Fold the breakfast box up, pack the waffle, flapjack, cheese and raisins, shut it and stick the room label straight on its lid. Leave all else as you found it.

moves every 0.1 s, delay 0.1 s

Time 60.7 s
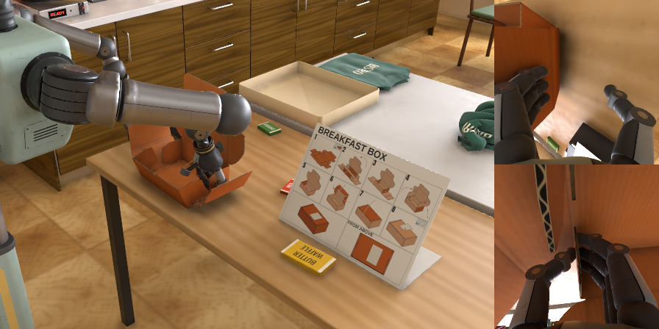C530 R474741635517595526432492573000t500493644i523508646m500507646r477507647e489643552 L410728692538582456442558557083t500551645i523451647m500450647r477451647e320632696

L504491467484484505500i500499500
Rt500519490r500488495 L500495471483482506500
L499495473483481507500i500498500
L499496473482480507500
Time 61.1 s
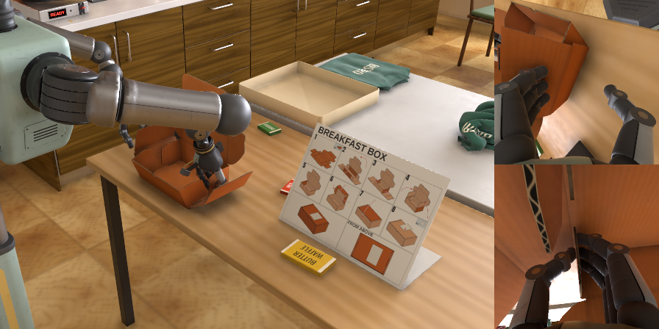C530 R474741635517595526432492573000t500493644i523507646m500507646r477507647e489643552 L410725679544573448425562524083t500551645i523451647m500450647r477451647e314635695

L500497473483480505500
L499498473484479503500i500497499
L499499474487478500500
L500499476489476497500
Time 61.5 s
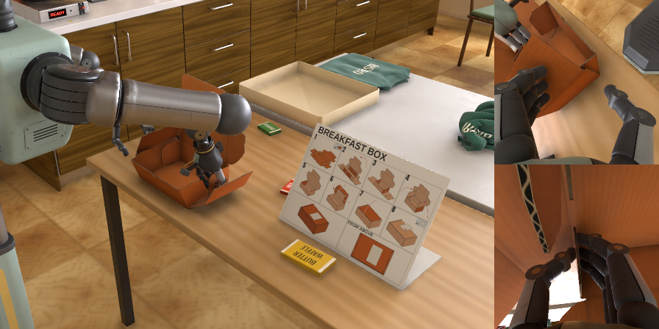C530 R474741635517595526432492573000t500493644i523507646m500507646r477507647e489643552 L411724668557563448421559485084t500551645i523449646m500450647r477451647e304640691

L502499479491475496500
L504500483494474496500
L509499488496474498500
L512499493498475501500i500501501e497506497
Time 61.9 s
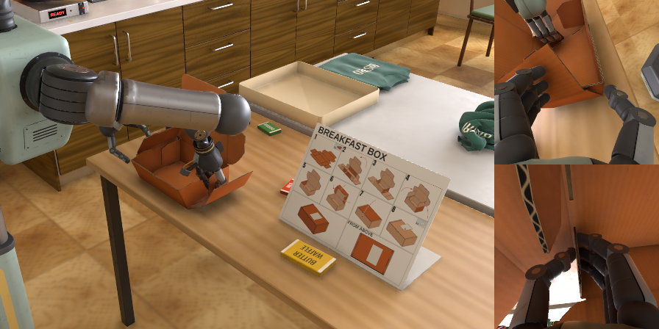C530 R474741635517595526432492573000t500493644i523507646m500507646r477507647e489643552 L412724662575556464433559455084t500551645i523448646m500450647r477451647e294643687

L517498498499479504500
L520498501500482506500
L521498503500484507500
L519498503500486507500i500502500
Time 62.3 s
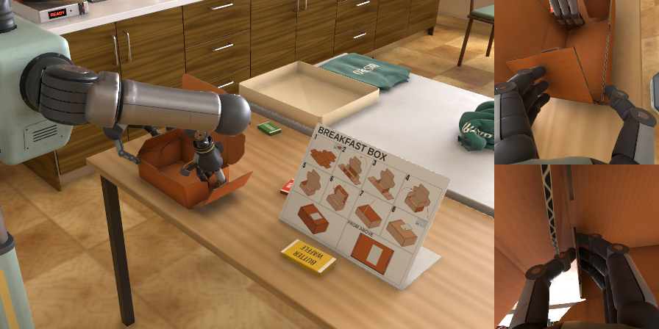C530 R474741635517595526432492573000t500493644i523507646m500507646r477507647e489643552 L421724663578562489448554434085t500552645i523449647m500450647r477451647e298647687

L512498502500491504500
hold
hold
Lt500498500
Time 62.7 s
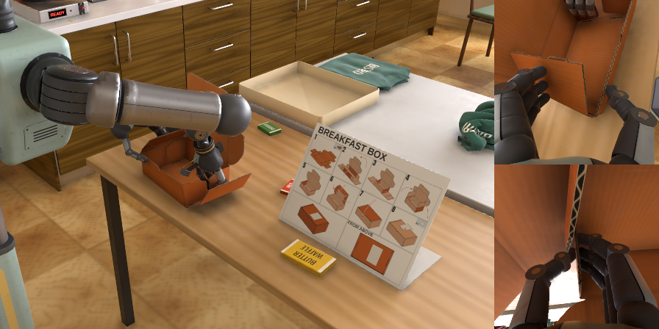C530 R474741635517595526432492573000t500492644i523508646m500507646r477507647e489643552 L424723664576565495452552429085t500552645i523450647m500450647r477451647e301648688

L501500498501501502500
L505501498502504510500
L509503498503508519500
L510503499505511524500i500502500
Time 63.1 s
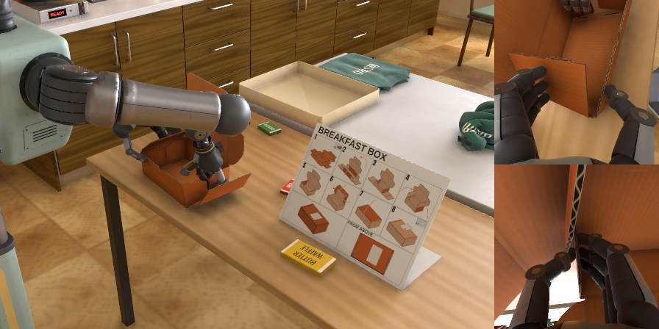C530 R474741635517595526433492573000t500492644i523508646m500507646r477507647e489643552 L425724663566574492441546434084t500552645i523450647m500450647r477451647e308647691

L510504499506512525500
L510505497506513524500i500501500
L509508494506515523500t500499500i500499500
L508511494506515524500e575489494
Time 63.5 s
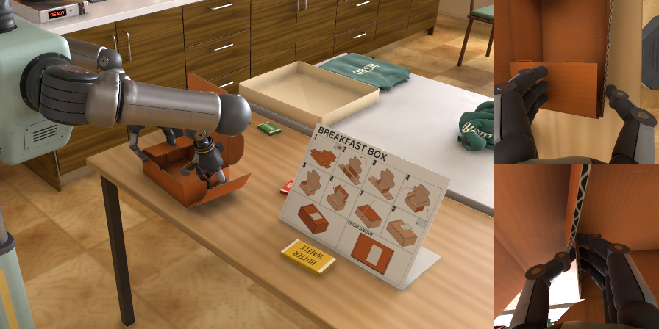C530 R474741635517595526432492573000t500492644i523508646m500507646r477507647e489643552 L428726662540591490420530447085t500552645i523451647m500450647r477448646e328645694

L507514495506513524500r500503500e573489488
L504517497506509523500r500504500e569490482
Rr500488494 L500519499505504522500e562487479
L496516503502499518500e548487481
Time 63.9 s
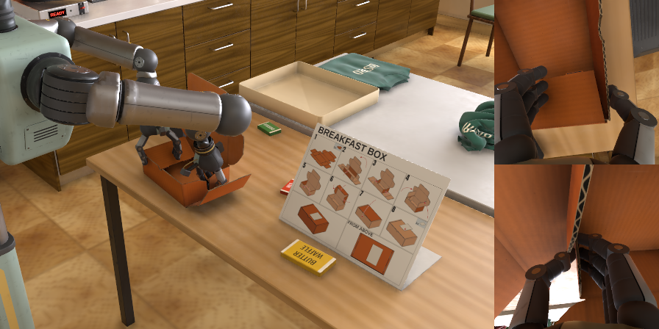C530 R474741635517595526432492573000t500492644i523507646m500507646r477507647e489643552 L431732660507600494407504463085t500552645i523450647m500450647r477449646e357640689

L494512507500494515500e534490484
L493509510498491511500r500503501e522493489
L493508510497491509500e516495491
L496504507498494505500e510498494
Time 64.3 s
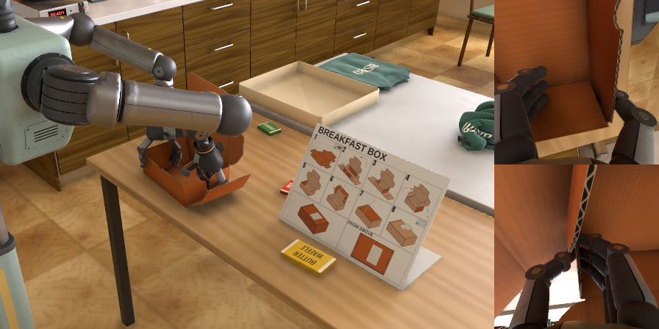C530 R474741635517595526432492573000t500492644i523507646m500507646r477507647e489643552 L428738664486599491413484453084t500552645i523450647m500450647r477450647e374635682

L498501502
hold
hold
L497501501501509497500i500502500e500491502
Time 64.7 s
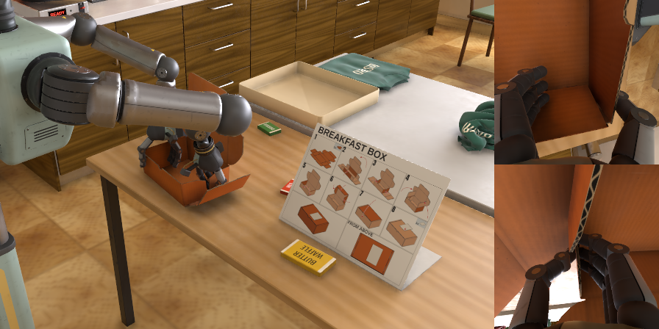C530 R474741635517595526432492573000t500492644i523507646m500507646r477507647e489643552 L428738665485598491414482452084t500552645i523450647m500450647r477450647e374635682

L494501502502519494500i500505500m500504500r500505500
L491501503502523493500t500501500e490489508
L489502503502523493500i500505500r500504500e486495509
L489502503501522494500i500505500m500504500r500505500e484499509
